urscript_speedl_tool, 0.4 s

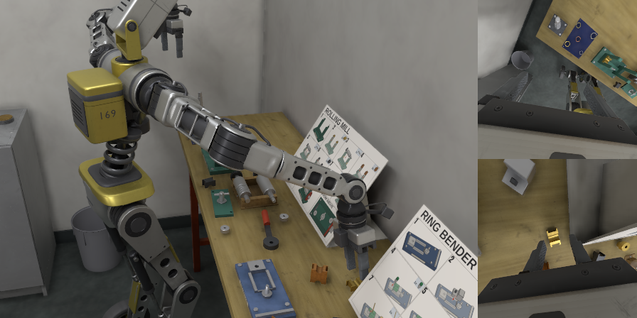R 290 760 887, 17 97 -19, 32 -24 -92, 46. L -247 472 1778, 0 100 0, 55 0 -83, 110. Base. Camera 815, 0 46 89, 100 -1 0

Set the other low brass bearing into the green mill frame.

speedl(in_tool([-0.006, -0.017, 0.054, 0.00, 0.00, 0.00]), a=5) # right
rq_move(178) # right
speedl(in_tool([0.000, 0.000, 0.000, 0.00, 0.00, 0.00]), a=5) # left
rq_move(0) # left
set_base([0.000, 0.000, 0.000])
